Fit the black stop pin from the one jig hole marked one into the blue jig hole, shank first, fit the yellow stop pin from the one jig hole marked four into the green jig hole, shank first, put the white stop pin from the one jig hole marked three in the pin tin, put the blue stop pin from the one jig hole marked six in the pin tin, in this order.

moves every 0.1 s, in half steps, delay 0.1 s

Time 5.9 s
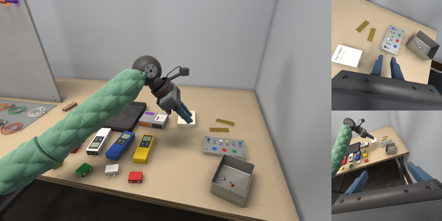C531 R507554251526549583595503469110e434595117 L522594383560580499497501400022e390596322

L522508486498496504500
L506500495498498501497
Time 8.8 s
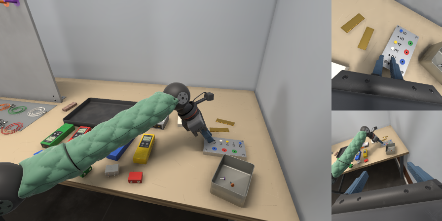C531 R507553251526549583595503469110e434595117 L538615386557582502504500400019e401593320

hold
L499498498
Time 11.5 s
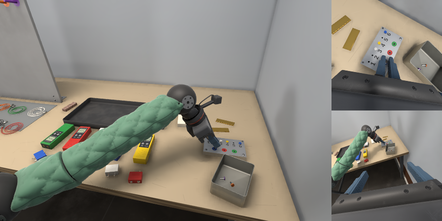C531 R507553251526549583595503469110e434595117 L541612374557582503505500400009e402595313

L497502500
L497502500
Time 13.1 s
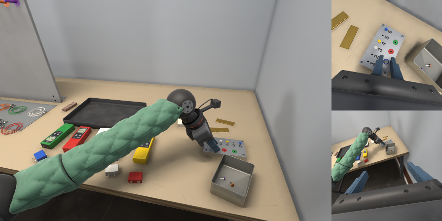C531 R507553251526549583595503469110e434595117 L541616374557582503505500400020e401595313

L504468502
L525466517502502499500
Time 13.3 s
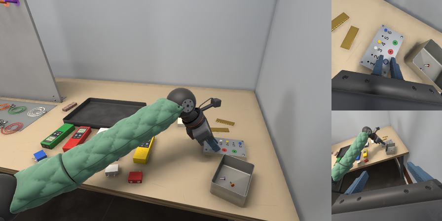C531 R507553251526549583595503469110e434595117 L541613375557582503505500400020e402595313

L545478531500506497500e551466539
L557492537499508498500e558458545
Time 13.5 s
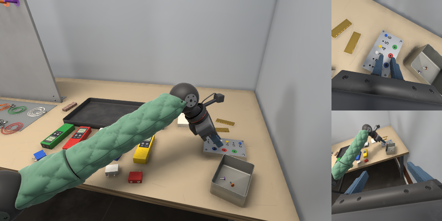C531 R507553251526549583595503469110e434595117 L546610378558582502503500400020e407592316

L553504535499506498500e556460539
L532514524
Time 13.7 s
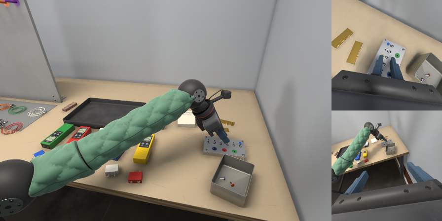C531 R507554251526549583595503469110e434595117 L553611381558582500500500400020e412588320

L511518512
L498518501
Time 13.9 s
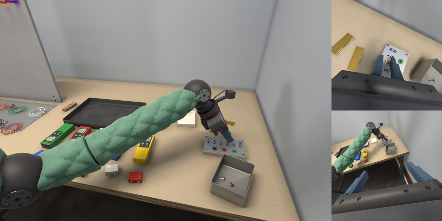C531 R507554251525549583595503469110e434595117 L554614383558582500500500400020e413587321

L496510498
hold
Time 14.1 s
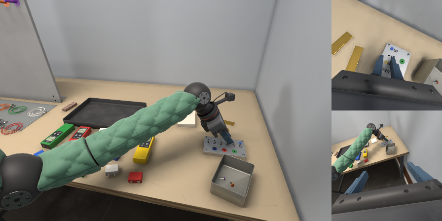C531 R507553251526549583595502469110e434595117 L554615383558581500500500400020e413587320

L500500500
L500498500
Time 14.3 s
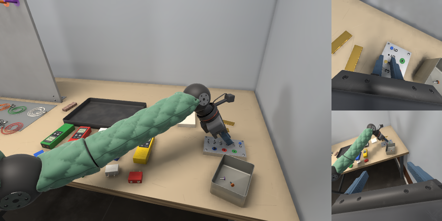C531 R507553251526549583595503469110e434595117 L554615383558581500500500400020e413587320

hold
hold
hold
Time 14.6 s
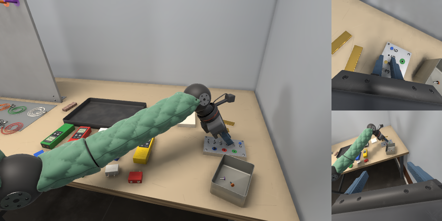C531 R507553251526549583595503469110e434595117 L554615383558581500500500400020e413587320

L497496500500500500488
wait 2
L498498501
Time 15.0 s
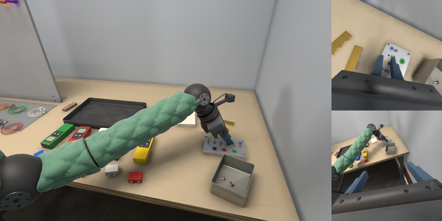C531 R507553251526549583595503469110e434595117 L554615383558581500500500400010e413587320

hold
hold
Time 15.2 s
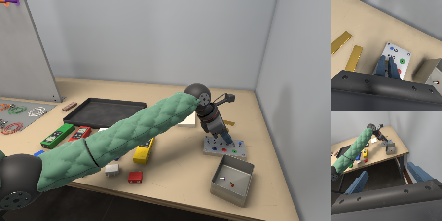C531 R507553251526549583595503469110e434595117 L554615383558581500500500400009e413587320

hold
L497494500500500500497
L497488500
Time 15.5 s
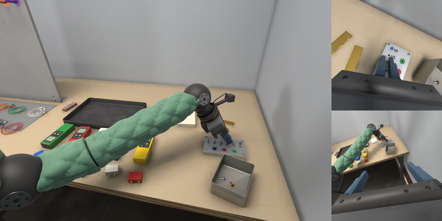C531 R507554251526549583595503469110e434595117 L554615383558581500500500400009e413587321

L497484500
L497482500500500500497
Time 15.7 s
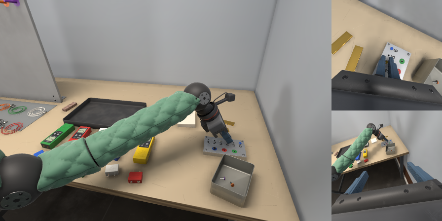C531 R507554251526549583595503469110e434595117 L554614383558581500500500400009e413587321

L499482498
L500482497
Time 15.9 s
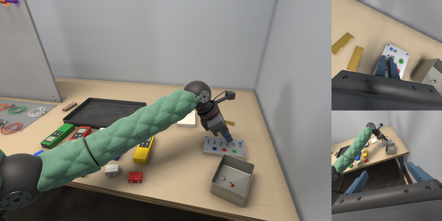C531 R507553251526549583595503469110e434595117 L554612383558582500500500400009e414587321

L503480483
L507480465
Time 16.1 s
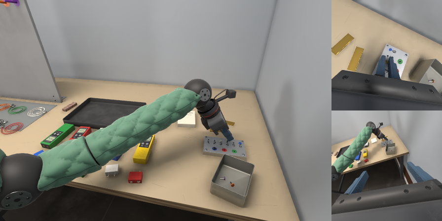C531 R507553251526549583595503469110e434595117 L555611381558581500500500400009e414587320

L511488447
L513498441e508504477
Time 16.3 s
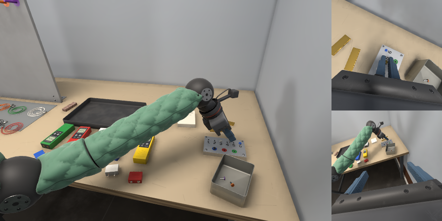C531 R507553251526549583595503469110e434595117 L556609376558582500500500400009e415588317

L509508458e505502486
L502514486
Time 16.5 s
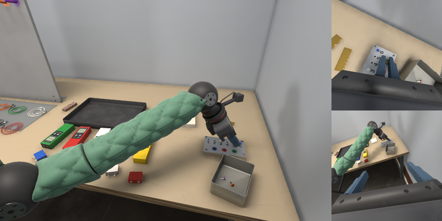C531 R507553251525549583595503469110e434595117 L557610371558582500500500400009e414589315

hold
hold
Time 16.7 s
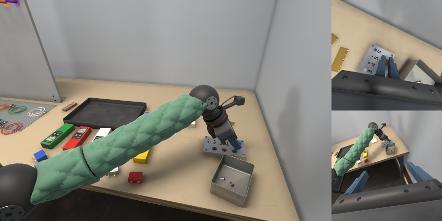C531 R507553251525549583595503469110e434595117 L557612371558582500500500400009e414589315

hold
hold
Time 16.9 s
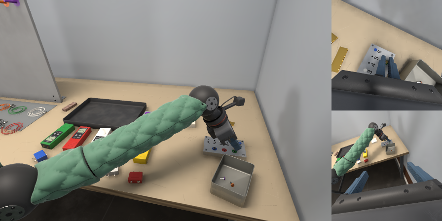C531 R507553251526549583595503469110e434595117 L557612371558582500500500400009e414589315

hold
L497498500
L497500500
L498502501
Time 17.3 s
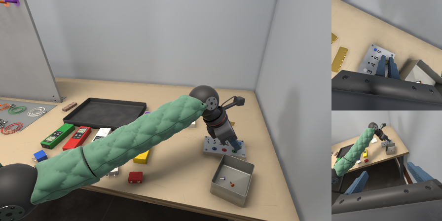C531 R507553251526549583595503469110e434595117 L557612371558582500500500400009e414589314

L498502501
L497500500
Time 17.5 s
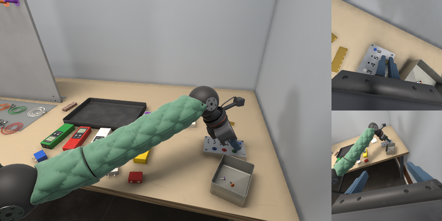C531 R507553251526549583595503469110e434595117 L557613371558582500500500400009e414589314

L497502500
L500504500
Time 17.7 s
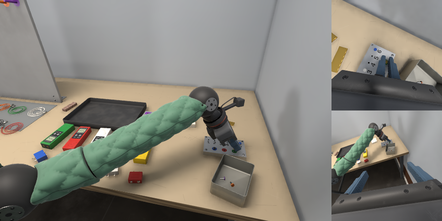C531 R507553251526549583595503469110e434595117 L557613371558582500500500400009e414589314

L500506500
L497508500
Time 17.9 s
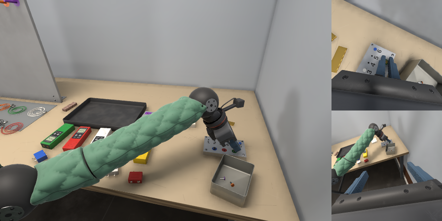C531 R507553251526549583595503469110e434595117 L557614371558582500500500400009e414589314

L497508500
hold
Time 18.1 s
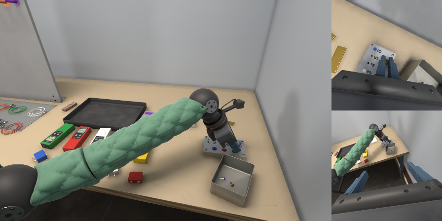C531 R507553251526549583595503469110e434595117 L557615371558582500500500400009e414589314

hold
hold
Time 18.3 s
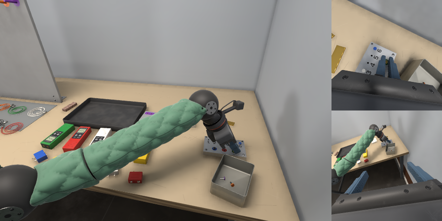C531 R507553251526549583595503469110e434595117 L557615371558582500500500400009e414589314

L497498500500502500511
hold
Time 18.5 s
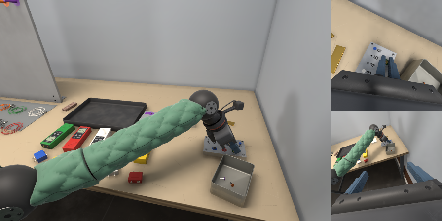C531 R507553251526549583595503469110e434595117 L557615371558582500499500400016e414589314

hold
hold
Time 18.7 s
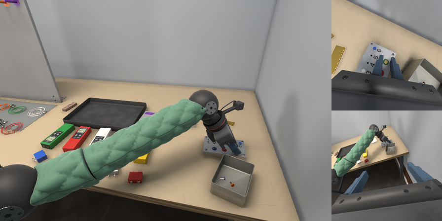C531 R507553251526549583595503469110e434595117 L557615371558582499499500400020e414589314

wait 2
L498482501
L495468506
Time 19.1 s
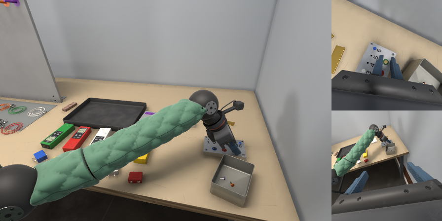C531 R507554251526549583595503469110e434595117 L557614371558582499499500400020e414589314

L482468526502498499500
L467478549
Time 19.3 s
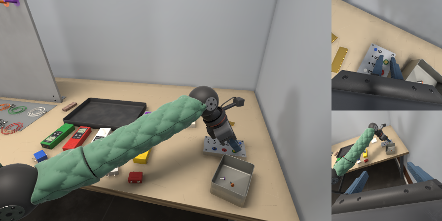C531 R507554251525549583595503469110e434595117 L556611373558581500500501400020e413589315

L458492561500498500500e486494535
L463504557e486494535
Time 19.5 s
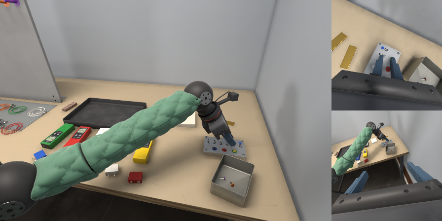C531 R507553251525549583595503469110e434595117 L552610379558581501500501400020e411589318

L474516536498498501500e493496520
L489522515e500498507
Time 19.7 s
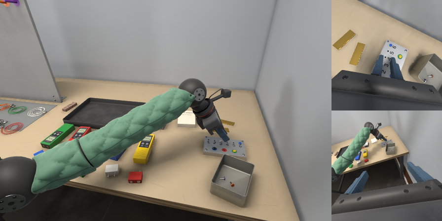C531 R507553251526549583595502469110e434595117 L549612384558582501501500400020e410589321

L497520500e506498501
L499512498e506496501
